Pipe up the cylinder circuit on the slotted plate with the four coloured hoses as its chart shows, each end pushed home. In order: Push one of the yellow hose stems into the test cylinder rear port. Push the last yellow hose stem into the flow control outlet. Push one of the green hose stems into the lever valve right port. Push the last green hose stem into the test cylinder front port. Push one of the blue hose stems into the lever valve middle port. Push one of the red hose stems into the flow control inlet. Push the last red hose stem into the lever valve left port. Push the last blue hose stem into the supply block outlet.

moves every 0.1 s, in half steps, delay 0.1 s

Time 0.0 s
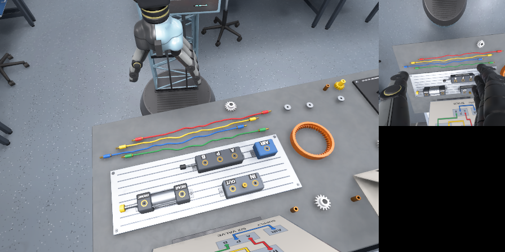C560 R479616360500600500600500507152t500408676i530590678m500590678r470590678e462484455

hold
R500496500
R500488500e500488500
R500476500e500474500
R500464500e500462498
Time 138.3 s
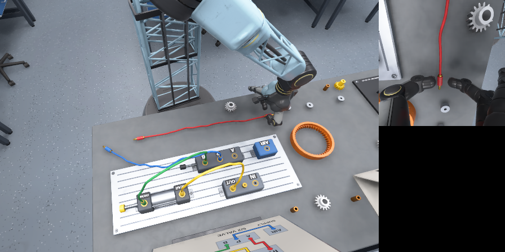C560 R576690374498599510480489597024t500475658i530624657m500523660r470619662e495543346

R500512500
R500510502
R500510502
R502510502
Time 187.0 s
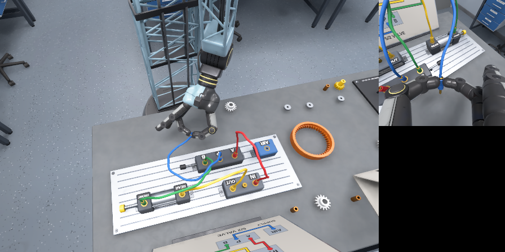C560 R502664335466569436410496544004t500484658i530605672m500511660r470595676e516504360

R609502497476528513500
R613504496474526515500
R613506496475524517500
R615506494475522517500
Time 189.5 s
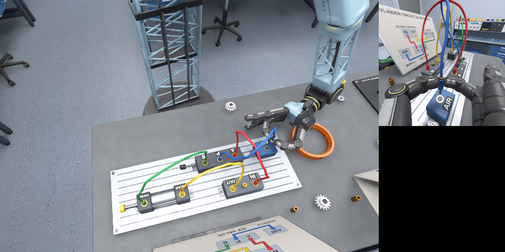C560 R566668331425521437436500577004t500484658i530605672m500511660r470595676e570549379

R500510500
R500510500
R500510500
R500512502
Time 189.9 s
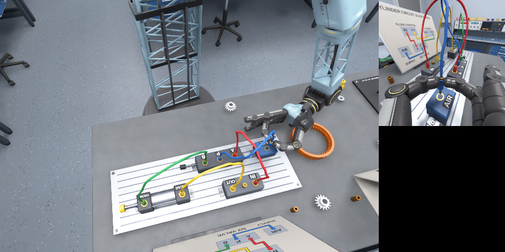C560 R566670331425521437436500577004t500484658i530605672m500511660r470595676e570551379

R500512502
R500512500
R497510496
R495508497
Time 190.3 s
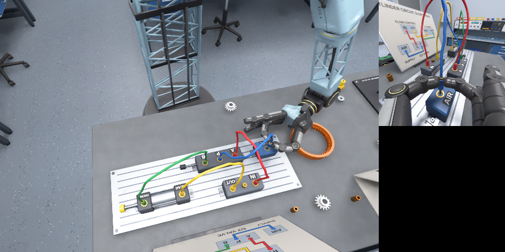C560 R566673331425521437436500577004t500484658i530605672m500511660r470595676e570553380

R495506497
R495506497
R495508495
R495508497i500502498m500471477
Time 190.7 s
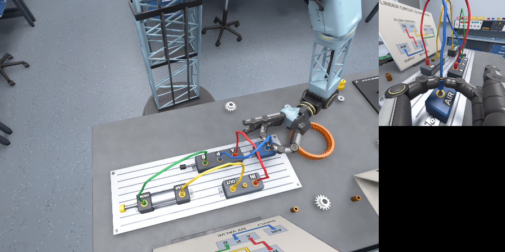C560 R565675330425521437436500577004t500484658i530605672m500511660r470595676e570555379

R500500500
R500498500
hold
R498500498
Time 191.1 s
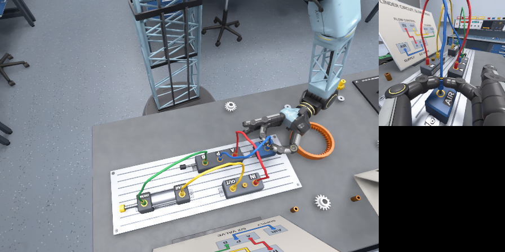C560 R565675330425521437436500577004t500484658i530602674m500511660r470595676e570555379

hold
hold
hold
R498502498
R498506498
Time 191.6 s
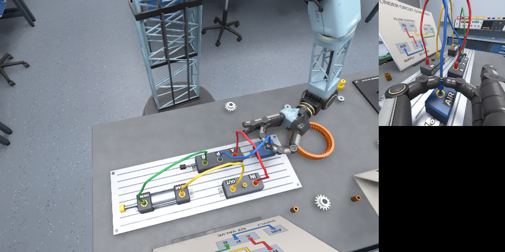C560 R565675330425521437436500577004t500484658i530602674m500511660r470595676e570555379

R500510502
R505510505
R510510508
R512508510
